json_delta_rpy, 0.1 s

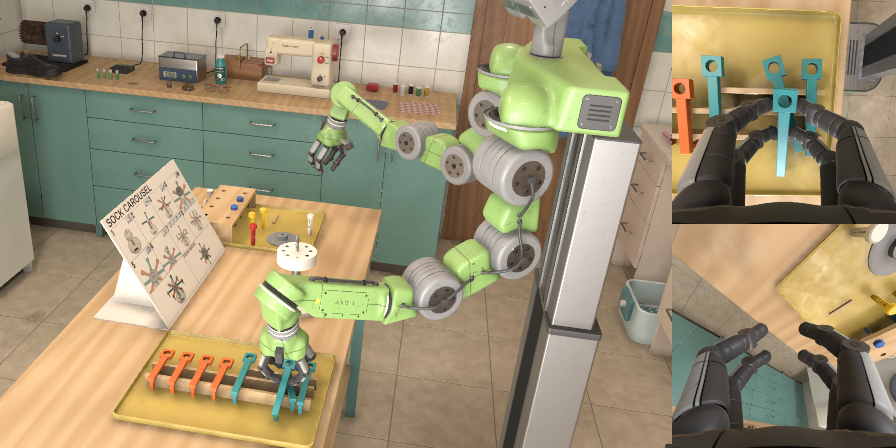R 557 -592 1038, 22 -16 -96, 63 78 1, 34, tips 18 -25 146, 18 24 146, -18 25 146, -18 -24 147. L 469 319 926, 0 -35 -94, -100 0 0, 23, tips 18 20 147, 18 -19 147, -18 -15 147, -18 14 147. Base. Camera 248 1449 1809, 11 -90 -43, -99 -16 7

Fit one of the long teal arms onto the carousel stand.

{"left": {"grip": 0.04, "thumb": {"thumb_x": 0.0, "thumb_y": -10.3, "thumb_z": -6.7}, "index": {"index_x": 0.0, "index_y": 12.7, "index_z": -10.8}, "middle": {"middle_x": 0.0, "middle_y": 12.8, "middle_z": -10.6}, "ring": {"ring_x": 0.0, "ring_y": -12.6, "ring_z": -10.6}}}
